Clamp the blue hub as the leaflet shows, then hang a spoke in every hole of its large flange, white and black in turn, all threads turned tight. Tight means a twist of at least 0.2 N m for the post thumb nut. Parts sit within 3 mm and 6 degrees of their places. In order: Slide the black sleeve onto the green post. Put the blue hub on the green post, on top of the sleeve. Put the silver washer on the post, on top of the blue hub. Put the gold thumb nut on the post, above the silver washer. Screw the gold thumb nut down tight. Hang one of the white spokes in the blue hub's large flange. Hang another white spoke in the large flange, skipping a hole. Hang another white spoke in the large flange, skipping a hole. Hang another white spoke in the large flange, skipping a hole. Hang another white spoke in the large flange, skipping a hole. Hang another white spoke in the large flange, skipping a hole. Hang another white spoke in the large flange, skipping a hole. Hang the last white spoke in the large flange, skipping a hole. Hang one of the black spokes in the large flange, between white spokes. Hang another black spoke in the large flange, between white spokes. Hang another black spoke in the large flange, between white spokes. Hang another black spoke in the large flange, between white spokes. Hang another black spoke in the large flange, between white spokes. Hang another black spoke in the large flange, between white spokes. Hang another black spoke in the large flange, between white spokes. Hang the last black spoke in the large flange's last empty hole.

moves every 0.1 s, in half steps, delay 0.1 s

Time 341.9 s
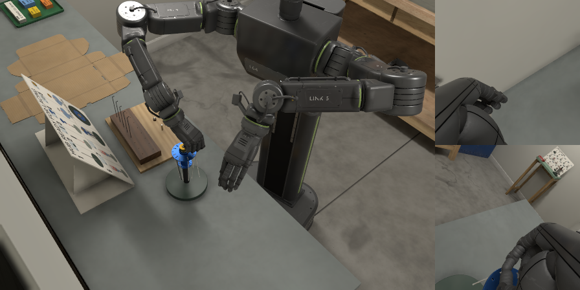C549 R478747455501600500584500446000t514534590i516544592m505537557r492535550l482534546e431685533 L507702402500600500560500580080t513510603i518411604m503410605r489410602l476412586e598656422

R498502500500524500500
R498500500498538500500
R498500500498548500500
R496498502500558500500e508446510
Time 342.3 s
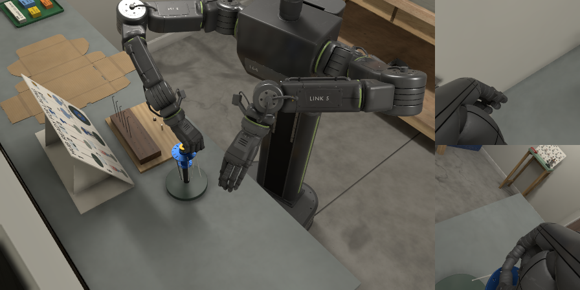C549 R478747455500600500576500435000t515534590i516544592m505537557r492535550l482534546e431681534 L507702402500600500560500580080t513510603i518411604m503410605r489410602l476412586e598657422

R496498502500562500500t501504498e510452504
R496498504500560500500e506466508
R496498502498554500500
R496498504498544500500
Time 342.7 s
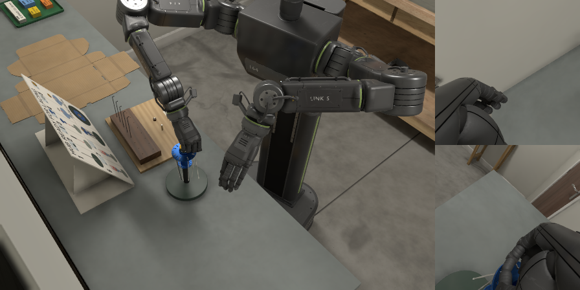C549 R478747455500600500549500413000t515534590i516543592m505537557r492535550l482534546e432675536 L507703401500600500560500580080t513510603i518411604m503410605r489410602l476412586e598657422

R496498504500534500500
hold
R496500502500510500500t500503499i500497498
Rt500501499i500499499
